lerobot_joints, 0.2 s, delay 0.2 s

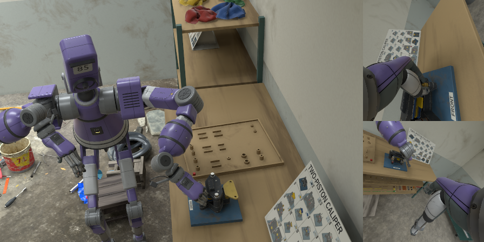R joints 130 42 -65 111 -88 81 -156, 481 -55 1090, 0 1 -100, 67 74 1, 96, tips 15 -12 123, 21 106 124, 4 106 125, -13 107 122. L joints -36 130 51 96 55 -83 72, 571 400 894, -22 45 -87, -86 -50 -4, 7, tips 15 -31 125, 16 -61 125, 6 -44 67, -10 -41 58. Torso joints 343. Base. Camera 1687 238 2014, -83 8 -55, 15 99 -7
{"right_j1.pos": 130.1, "right_j2.pos": 42.1, "right_j3.pos": -65.2, "right_j4.pos": 111.2, "right_j5.pos": -88.2, "right_j6.pos": 81.4, "right_j7.pos": -155.7, "right_grip.pos": 100, "right_thumb_x.pos": 15.0, "right_thumb_y.pos": -12.0, "right_thumb_z.pos": 123.1, "right_index_x.pos": 21.1, "right_index_y.pos": 105.6, "right_index_z.pos": 124.2, "right_middle_x.pos": 4.0, "right_middle_y.pos": 106.3, "right_middle_z.pos": 125.3, "right_ring_x.pos": -12.5, "right_ring_y.pos": 106.7, "right_ring_z.pos": 121.6, "left_j1.pos": -35.7, "left_j2.pos": 129.9, "left_j3.pos": 51.1, "left_j4.pos": 96.1, "left_j5.pos": 55.3, "left_j6.pos": -82.9, "left_j7.pos": 72.0, "left_grip.pos": 7, "left_thumb_x.pos": 15.3, "left_thumb_y.pos": -30.9, "left_thumb_z.pos": 124.5, "left_index_x.pos": 15.9, "left_index_y.pos": -60.8, "left_index_z.pos": 125.1, "left_middle_x.pos": 6.2, "left_middle_y.pos": -44.1, "left_middle_z.pos": 66.5, "left_ring_x.pos": -9.7, "left_ring_y.pos": -41.3, "left_ring_z.pos": 58.3, "t1.pos": 343.2, "forward.pos": 0.0, "left.pos": 0.0, "turn_left.pos": 0.0}

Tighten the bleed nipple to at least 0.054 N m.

{"right_j1.pos": 130.1, "right_j2.pos": 42.2, "right_j3.pos": -65.3, "right_j4.pos": 111.3, "right_j5.pos": -88.2, "right_j6.pos": 81.3, "right_j7.pos": -155.6, "right_grip.pos": 100, "right_thumb_x.pos": 14.9, "right_thumb_y.pos": -12.0, "right_thumb_z.pos": 123.1, "right_index_x.pos": 21.1, "right_index_y.pos": 105.6, "right_index_z.pos": 124.2, "right_middle_x.pos": 3.9, "right_middle_y.pos": 106.3, "right_middle_z.pos": 125.3, "right_ring_x.pos": -12.6, "right_ring_y.pos": 106.7, "right_ring_z.pos": 121.6, "left_j1.pos": -40.3, "left_j2.pos": 138.5, "left_j3.pos": 53.5, "left_j4.pos": 81.8, "left_j5.pos": 65.7, "left_j6.pos": -93.5, "left_j7.pos": 81.8, "left_grip.pos": 6, "left_thumb_x.pos": 15.9, "left_thumb_y.pos": -31.9, "left_thumb_z.pos": 124.3, "left_index_x.pos": 15.7, "left_index_y.pos": -61.6, "left_index_z.pos": 125.1, "left_middle_x.pos": 6.1, "left_middle_y.pos": -44.1, "left_middle_z.pos": 67.5, "left_ring_x.pos": -9.8, "left_ring_y.pos": -40.8, "left_ring_z.pos": 59.8, "t1.pos": 343.3, "forward.pos": -0.1, "left.pos": 0.0, "turn_left.pos": 0.0}
